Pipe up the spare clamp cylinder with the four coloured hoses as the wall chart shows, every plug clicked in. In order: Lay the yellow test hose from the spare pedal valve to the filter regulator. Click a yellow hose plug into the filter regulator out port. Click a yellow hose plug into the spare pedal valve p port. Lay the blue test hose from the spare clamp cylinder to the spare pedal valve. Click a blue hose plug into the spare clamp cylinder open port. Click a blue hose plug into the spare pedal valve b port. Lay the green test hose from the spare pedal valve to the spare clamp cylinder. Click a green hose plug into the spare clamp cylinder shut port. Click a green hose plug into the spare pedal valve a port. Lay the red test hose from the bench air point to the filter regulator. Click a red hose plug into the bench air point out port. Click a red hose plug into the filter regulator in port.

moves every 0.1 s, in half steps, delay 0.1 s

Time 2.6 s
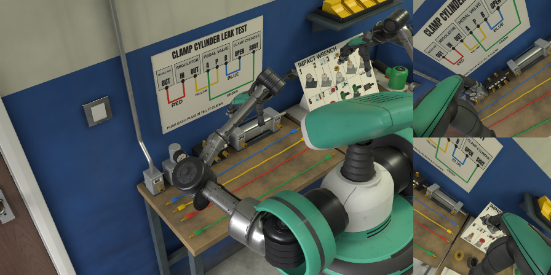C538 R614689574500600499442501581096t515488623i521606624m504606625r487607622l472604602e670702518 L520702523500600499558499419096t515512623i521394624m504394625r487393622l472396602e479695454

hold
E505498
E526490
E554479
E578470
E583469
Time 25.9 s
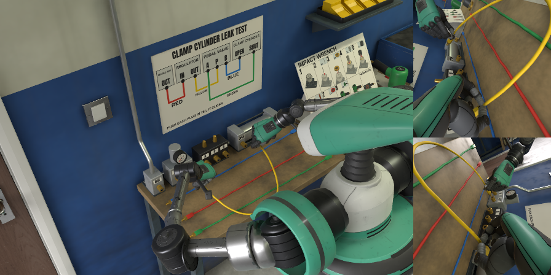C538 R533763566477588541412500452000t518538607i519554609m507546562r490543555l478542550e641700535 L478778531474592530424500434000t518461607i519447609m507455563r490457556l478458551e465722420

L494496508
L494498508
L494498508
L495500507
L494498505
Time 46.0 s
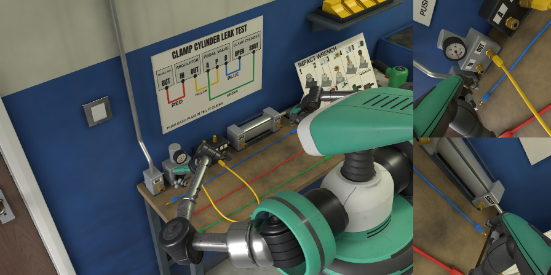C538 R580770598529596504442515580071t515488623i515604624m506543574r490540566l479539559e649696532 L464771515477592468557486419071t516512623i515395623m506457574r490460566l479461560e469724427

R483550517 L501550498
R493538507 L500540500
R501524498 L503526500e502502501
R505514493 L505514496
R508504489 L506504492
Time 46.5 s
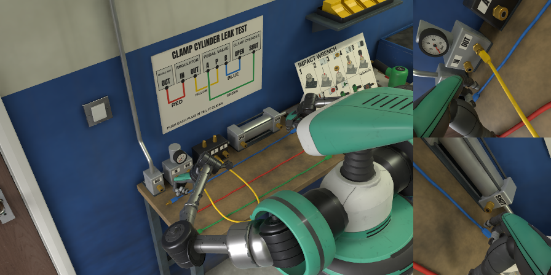C538 R577779600529596503442515580071t515488623i515604624m506543574r490540566l479539559e643699534 L464781515477592467557485419071t516512623i515395623m506457574r490460566l479461560e470727427

R512502479 L509500487
R518500468 L514500483
R521500461 L518498478
R522498462e531490488 L519500477
R522498466 L518498478
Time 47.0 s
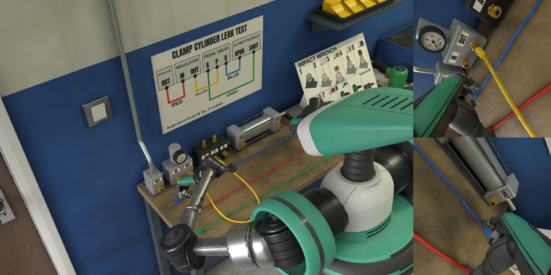C538 R581780593529596504442514580071t515488623i515604624m506543574r490540566l479539559e649699532 L467781511477592468557486419071t516512623i515395623m506457574r490460566l479461560e470727425

R516498474 L513500485
R510500483 L507498490
R503496492 L503496495
R500488500 L500488500
R495472507 L495472507
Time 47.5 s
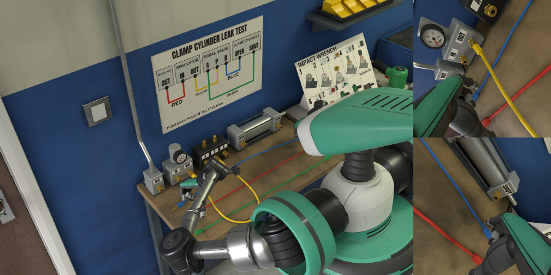C538 R584779589529596504442514580071t515488623i515604624m506543574r490540566l479539559e654698530 L470781508477592468557486419071t516512623i515395623m506457574r490460566l479461560e469728422

R493462510 L493460510
R494470508 L496470509
hold
R500498500
hold
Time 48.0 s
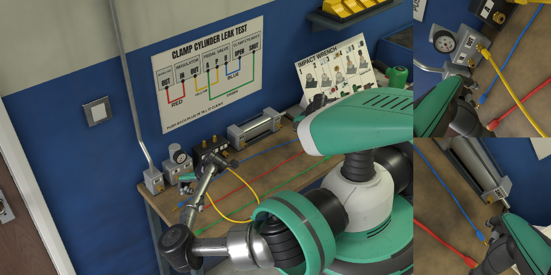C538 R583774590529596504442515580071t515488623i515604624m506543574r490540566l479539559e654697530 L469775510477592468557485419071t516512623i515395623m506457574r490460566l479461560e468726424

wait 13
R496498502503504500500t500507502i500498501 L496498502500498503500t499493501i500508502
R494498505507506497500t500513501i500492501 L493498507501494506500t499487501i500515502
R491498509509508494500t500515500i500488501 L490498510501492508500t500486500i500517496
R490500510510508493500t500512496i500488497 L489498512501494508500t500487494i500513491
R492500511512510494500t500510491i500488491 L487498511501494508500t500488488i501511484
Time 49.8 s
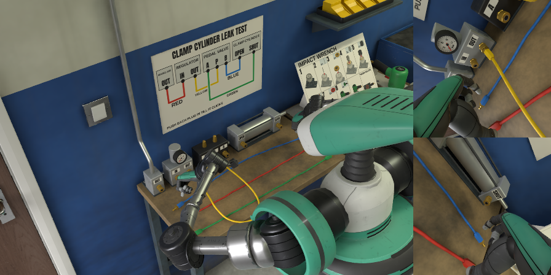C538 R582773592532595507446512583051t515502624i515593625m506543574r490540566l479539559e652697531 L467775511475591467561488421048t515498624i515413623m506457574r490460566l479461560e469726425

R489502512512510494500t500512484i500488484 L487500511503492510500t500489484i501510487
R491502513512510494500i501489486 L487502511503492510500t501490488i501510492
R489504512512508494500t501511491i501490492 L489504512503492510500t501488494i501510498
R490504510512508494500t501510497i501490498 L487506511501492508500t501490498i501511500
R491506509512508494500t501510499i501490500 L490508510501494508500t502489499i501505500
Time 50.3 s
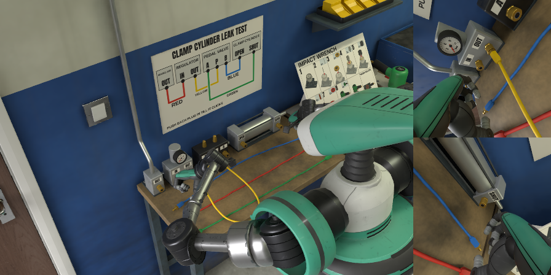C538 R579774595538592513453506588025t516519607i516574608m506543574r490540566l479539559e647698533 L464775514470590467566495425021t516479607i517430608m506457574r490460566l479461560e471726429

R491508509511508495500t501509500i501494500 L491510509503496507500t501493499i501505500
R493512507508506496500i501494500 L493514507503496507500t501495500
R494514505507504497500 L494518505501496506500t499502500i500502499
R497518505507504497500t499496499i500496498 L497518505500496503500t500496497i501510495m500500498r500499498l500500498
R498520503504504498500t500505496i502489494m501500498r500501498l500501498 L498516503t500499500i500501500m499500500r500499500l501500500
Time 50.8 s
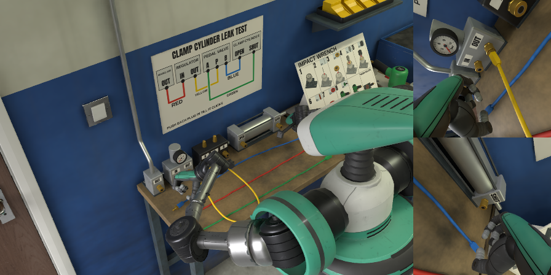C538 R578777597542589518459501591009t518530607i518564608m506543574r490540566l479539559e641700535 L461779516466588467569499428010t517471606i518436607m506457574r490460566l479461560e473728432

R499520502t500501500i500499500m501500500r499500500l501500500e485502504 L499514502t501496498i501504499m500500499r500500499
R500524500t501504499i501497499m500500499r500500499 L498522499t500501501i499496502m500500501r500500501l500500501
R498530499t500499502i499505503m500500501r500500501l500500501 L500530500t500501501
R500532500501500498500t500499501 L501532498i499497502
R500524500 L500524500
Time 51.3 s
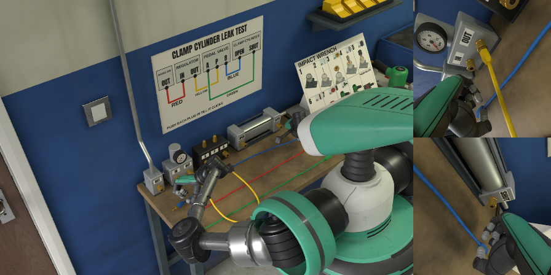C538 R578783598543588518460501592005t518532606i518561607m506543573r490540566l479539559e638702535 L461785516467588467570499429007t518469606i518438607m506457574r490459566l479461560e474729432

R500512500 L500512500e499498502
hold
Ri500501500
hold
Li500499501
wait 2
R499502502 Li500498501
Ri499501500
hold
Li499498501
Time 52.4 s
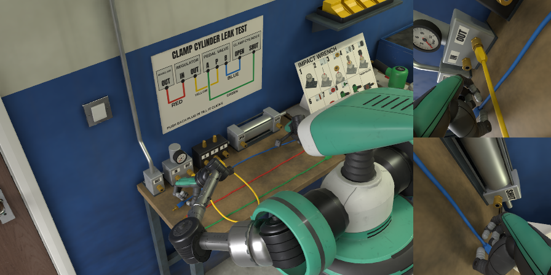C538 R578786598543588519460500592008t517531606i518564607m507543574r490541566l478539559e637703536 L461786516467588467570500429007t517469606i518437607m506457574r490459566l479461560e475730432

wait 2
Rt500505500i500496500 Lt500495501i500504501
hold
Ri500495500 Lt500496500i500505500
Ri500495500 Li501505500
Li501505500
Rt500501500i500496501 Lt500499500i500504501
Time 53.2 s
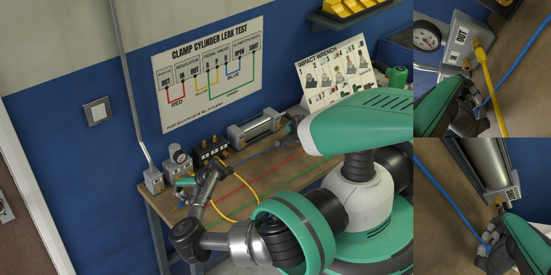C538 R577786598543588519460500592000t517536606i518558607m507543574r490541566l478539559e637703536 L461786516467588467570500429000t517464606i519442607m506457574r490459566l479461560e475729432

Rt500502500i500496500 Lt500498500i500504501
Rt500502500i500495500 L501506498499500502500t500497500i500504500
Rt501503500i501495500 Li501505500
Rt501504500 Lt501496500
Rt500505499i501495499 Lt501495500i501505500
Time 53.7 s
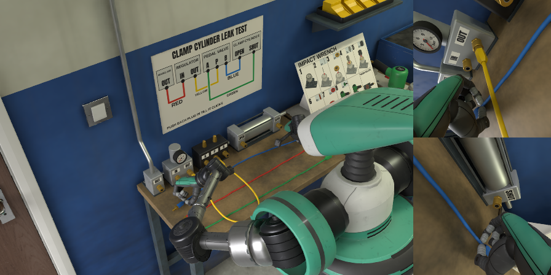C538 R577785598543588519460500592000t517537607i519554609m507543574r490541566l478539559e637703536 L461786517466588467570501429000t517463607i519445608m506457574r490459566l479461560e475730433

Rt501505497i501495497 Lt501495497i501505497
Rt502515490i503485490m500500498r500500498l501500498 Lt502485491i502514491m500500497r500500497l500499498
Rt504523483i505478483m500500497r500500497 Lt504477483i505522483l501500497
R500496497t504525481i506476481m500500497l501500497 L502500497t504475481i505523482m500500497r500500497l501499497
R500484497m500500497r500500497 L504488498m500500497r500500497l501499498
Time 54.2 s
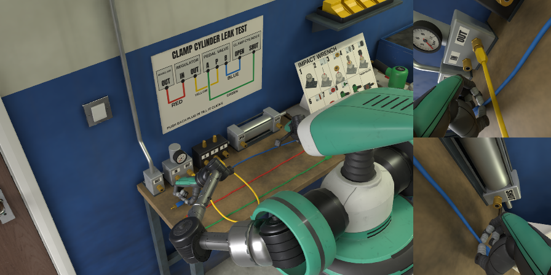C538 R577786598543588519460500592000t518538607i519553608m507543572r490540564l479539558e637703536 L461786517466588467570501429000t517461606i519447607m506457572r490459564l479461557e475730433

R498468499m500500497r500500497l501500498 L503472500m500500497r500500497l501500498
R497458498t503522485i505480485m500500497r500500497l500500498 L503456502t504477483i505521484m500500497r500500497l500500498
R497456498t502518488i504483488m500500497r500500497l500500498 L504454501t503480486i504518487m500500497r500500497l500500498
R498460499t502514491i503487491m500500497l500500498 L504460501t502484490i503515490m500500497l500500498
R497472498t502513492i503487492m500500497r500501497l500501498 L502474501t502487492i502512492m500500497r500499497l500499498
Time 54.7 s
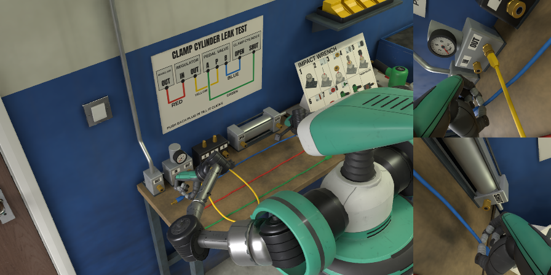C538 R577777597543588519460500592000t518538607i519553608m507543567r490540560l479539554e639701535 L462778517466588467570500429000t517461607i519447608m506457567r490460559l479460554e473728433

R498486499m500500497l500501498 L500486500m500500497l500499498
Rl500501498 Ll500499498
Rm500501498r500501499 Lm500499498r499499499
Rl500501499 Ll500499499
Rm500501499r499501499 Lm500499499r499499499
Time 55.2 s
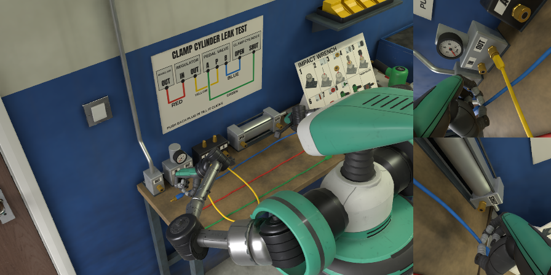C538 R576775597543588519460500592000t518538607i519553609m507544563r490542557l478541551e640700535 L462776517466588467570500429000t518461607i520447608m507456563r490458557l478459551e473727433

Rr499501499 Lr500499499
hold
hold
hold
hold
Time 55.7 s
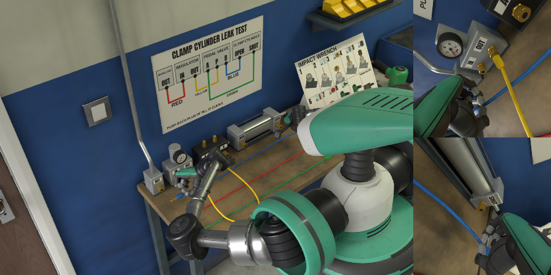C538 R576775597543588519460500592000t518538607i519553609m507545562r490542556l478542551e639700535 L462776517466588467570500429000t518461607i520447608m506455562r490457556l478458551e473727433

hold
R517498476500496500500e527490493 L516498477500504500500
R538498451500490500500e557488482 L532498452500506500500
R558496426500486500500r500501500e584490469 L548498426500510500500
R564496413499484502500t502516490i503485490e592492458 L558496416500512500500t502484490i502515490e477502437
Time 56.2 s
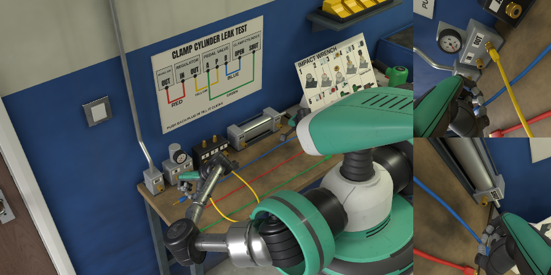C538 R581775591543588521456500590000t518538607i519553609m507545562r490542556l478542551e645698534 L466776511465588468568500427000t518461607i520447608m506455562r490457556l478458551e471727429

R569498407499484502500t502518488i504483488 L564496408500514500500t502482488i502517488e479500433
R569498407500484500500t503521486i505481486 L564496408498512499500t503480486i503519486e482498436
R570500405498482499500t503523484i505479484 L565500406498512499500t504478484i505521484e485502438
R569502407498480499500t504525481i506477481 L564500408498514499500t504476481i505522482
R566506412498476499500t504525480i506477480 L564504408498518499500t504475480i505523481
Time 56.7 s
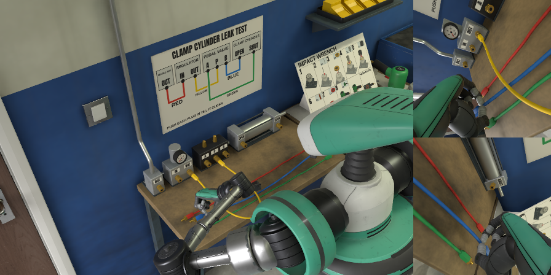C538 R598774568538588527443500582000t518538607i519553608m507545562r490543556l478542551e668697520 L482775488462588473559501419000t517461607i519447608m506455562r490457556l478458551e466728413

R553508422498472499500 L558506416498524499500
R527504448500468500500 L540504445497530500500
R501500478500462500500 L518502478497534500500
R483496500500460500500t503524482i505478482 L501500506497538500500t504477483i505521483
R477496508498460499500t503520486i505481486r500500499 L493496517500538500500t503479485i504520485
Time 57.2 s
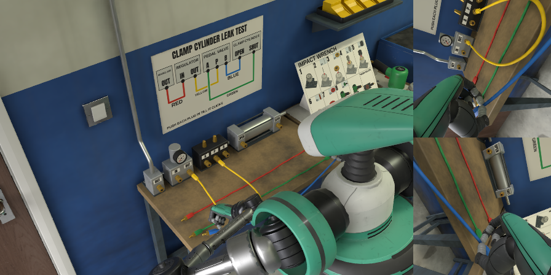C538 R605775555529588537422500563000t518539607i519553608m507545562r490543556l478542551e683695501 L492776475456588482537500407000t517461607i519447608m507455562r490457556l478458551e464726399

R474492506500460500500t503522484i505479484 L492492519500538500500t503481487i504518487e486462468
R470486503500460500500t504524481i506477481 L492488519500538500500t503479485i504520485
R468482499500460500500t504525480i506476480 L495484521500540500500t504476483i505522483
R464480499500460500500 L496482522501540498500t505474480i506523480
R461476496500460500500 L499480522501540498500t504474480
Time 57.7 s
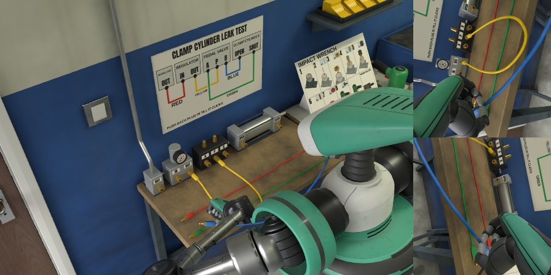C538 R597772556516588544405500532000t518539607i519553608m507545562r490543556l478542551e684693500 L490773480452588497504499400000t518461607i519447608m507455562r490457556l478458551e461718391

R459472495500460500500 L499476522500538500500
R457470494500460500500t504525481 L499474522500538500500
R452470495502460501500 L500472524500538500500
R441470493500460500500t503524482i505477481 L500472527498540499500
R430468492500460500500i506477481 L500470532498540499500
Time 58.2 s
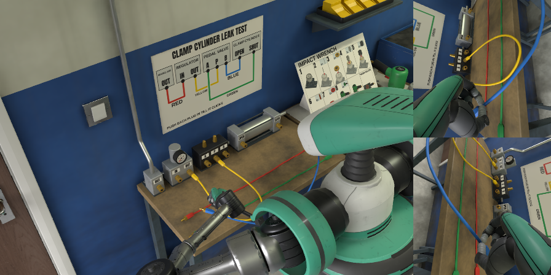C538 R585765555499588547400500498000t518539607i519553609m507545562r490543556l478542551e682692503 L490767487454588513471499404000t518461607i519447608m507455562r490457556l478458551e460711387

R414464490500460500500 L496468539501538498500
R404464490500460500500 L496466546501538498500
R397468493500462500500 L496464554500538500500
R394474498499464502500e424514571 L493466561500538500500
R393490509499468502500t503525481i506476480 L485480576500534500500e491490557
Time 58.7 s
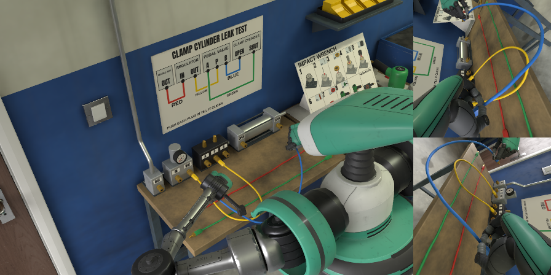C538 R562757553484588544407500464000t518539607i519553609m507545562r490543556l478542551e672696517 L489759499462588527441499419000t518461607i519447608m507455562r490457556l478458551e459707390

R394504520500472500500 L474496587500530500500
R404520527500478500500 L470512587500520500500
R415526530502484501500 L470524577501512498500
R432528530502488501500 L473528562
R444524526502492501500 L476526551500502500500
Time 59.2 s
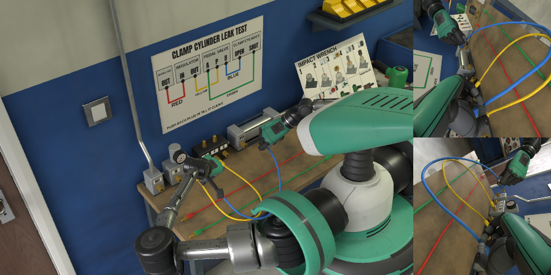C538 R537760559475588539416500446000t518539607i519553609m507545562r490543556l478542551e649700532 L483761520468588534427500432000t518461607i519447608m507455562r490457556l478458551e458707407

R459520523500494500500 L482522539
R468516517500496500500 L486516530
R483510510t503524482i506477481 L493508517
Rt502520486i504480485m500501499r500501499l500501499 L497502505t503478484i505521484
Rt502516490i504484489m500501498 Lt502482488i504517488m500499499r500499498l500499499
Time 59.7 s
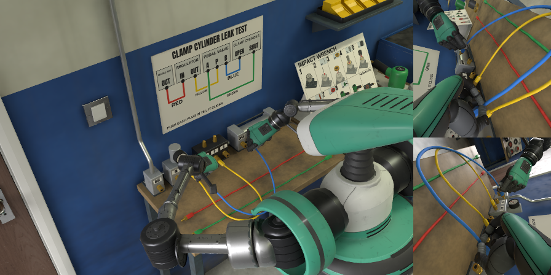C538 R528764563473589538418500442000t518539607i519553609m507545562r490543556l478542551e637704535 L479765528468589534426499432000t518461607i519447608m507455562r490457556l478458551e460710415

Rt501513492i503487491m500501499 Lt502486491i503514491
Lt502487492i503513492r500499499
Rm500500501l500500501 Li503513491r500500501l500501501
Rr500500501 Lm500500501
Rm500499501
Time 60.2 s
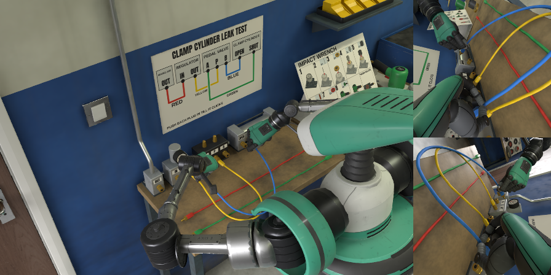C538 R528764563473588538418500442000t518538607i519554609m507546561r490544555l478543550e637704535 L479765527468588534426499432000t518461607i519447609m507454561r490457555l478458550e460710415

R503500500500498500500l501499500 Ll501500500
R505512503498494499500
R510528507495488497500
R510540510493484495500
R511544513493484495500
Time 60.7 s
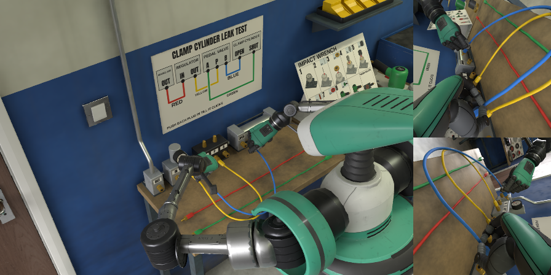C538 R529768564472590535422500438000t518538607i519554609m507545562r490544556l478542550e636706535 L479765527468588534426499432000t518461607i519447609m507454562r490457556l478458550e460710415

R510540514493486495500
R506534512495488497500
R502526514497490498500i503486491
R499520512
hold
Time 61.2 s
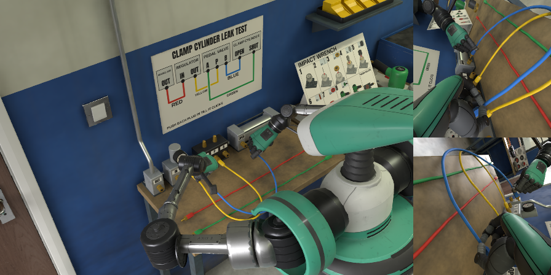C538 R531777567471592527429499429000t518538607i519554609m507545562r490544556l478542550e631711535 L479765527468588534426499432000t518461607i519447609m507454562r490457556l478458550e460710415

R499502502501500498500
hold
hold
R500498500
hold
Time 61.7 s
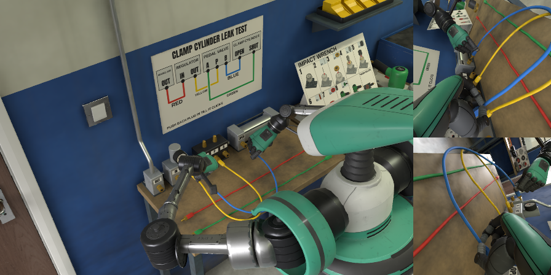C538 R530778567472592528429500429000t518538607i519554609m507545562r490544556l478542550e630712535 L479765527468588534426499432000t518461607i519447609m507454562r490457556l478458550e460710415

hold
R500496500
hold
hold
hold
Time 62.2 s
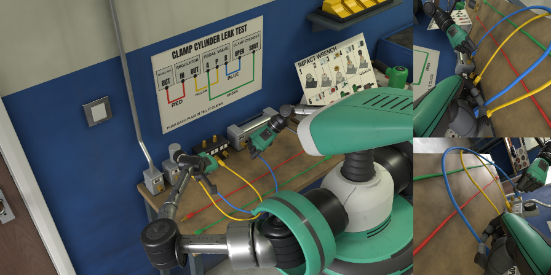C538 R530777567472592528429500429000t518538607i519554609m507545562r490544556l478542550e630712535 L479765527468588534426499432000t518461607i519447609m507454562r490457556l478458550e460710415

hold
hold
hold
hold
hold
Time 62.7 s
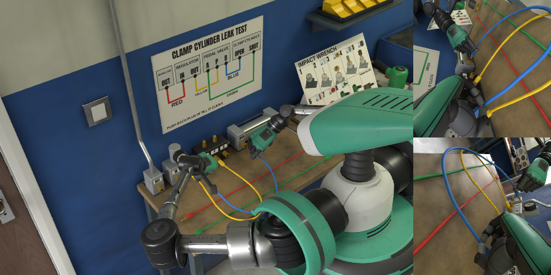C538 R530777567472592528429500429000t518538607i519554609m507545562r490544556l478542550e630712535 L479765527468588534426499432000t518461607i519447609m507454562r490457556l478458550e460710415

hold
hold
hold
hold
hold
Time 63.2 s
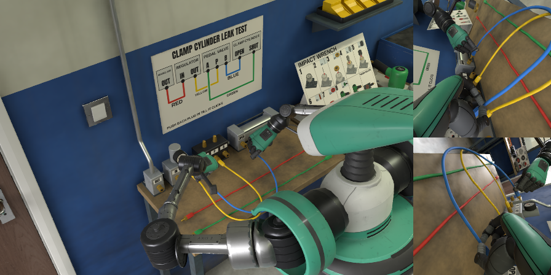C538 R530777567472592528429500429000t518538607i519554609m507545562r490544556l478542550e630712535 L479765527468588534426499432000t518461607i519447609m507454562r490457556l478458550e460710415

hold
hold
R497498500
R493498503
R492498504
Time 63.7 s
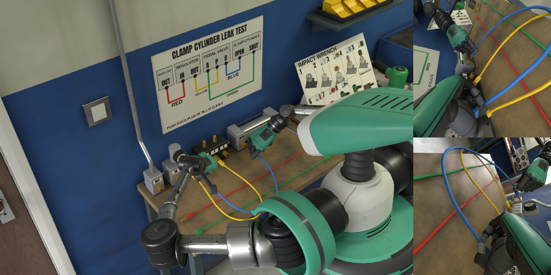C538 R530777568472592528429500429000t518538607i519554609m507545562r490544556l478542550e630712535 L479765527468588534426499432000t518461607i519447609m507454562r490457556l478458550e460710415

R494498505
R494498505
R494498508
R496500509
R497500508
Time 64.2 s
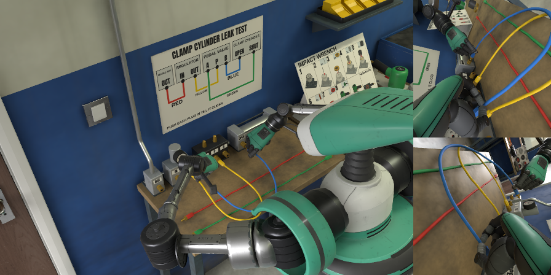C538 R528777569472592528429500429000t518538607i519554609m507545562r490544556l478542550e627712535 L479765527468588534426499432000t518461607i519447609m507454562r490457556l478458550e460710415

hold
Rt501515491i503485490
Rt502517489i504483488
Rt502519487i504481486
Rt502522485i505479483
R498498503t503525482i506476480
R498498506t503525481i506476479
R496498509
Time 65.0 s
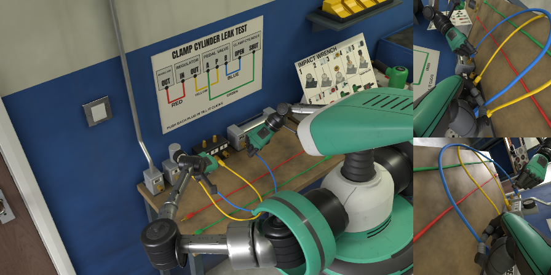C538 R528777570472592528429500429000t518539607i519554609m507545562r490544556l478542550e626712535 L479765527468588534426499432000t518461607i519447609m507454562r490457556l478458550e460710415

R495498511e489494502
R492498514e486494502
R491498516
R491502516
R490498517
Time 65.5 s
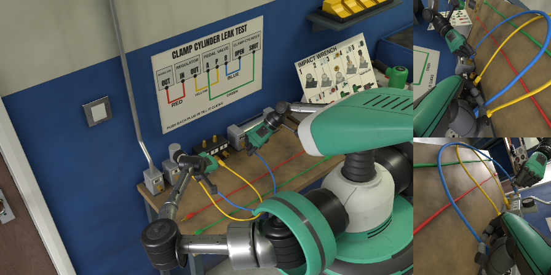C538 R527777572472592527429500429000t518539606i519554609m507545562r490544556l478542550e624712536 L479765527468588534426499432000t518461607i519447609m507454562r490457556l478458550e460710415

R489498519
R489498522
R487498525i506476480
R484498526
R485498524
